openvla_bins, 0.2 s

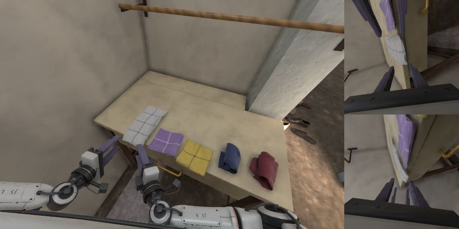R -144 166 564, -44 -47 77, -18 88 44, 52. L -259 134 605, 23 -40 89, -18 88 44, 52. Base. Head 6 49. Camera 1355, 0 -66 -75

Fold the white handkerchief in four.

126 131 135 149 136 121 104 128 133 136 152 137 121 104 128 128 128 128 128
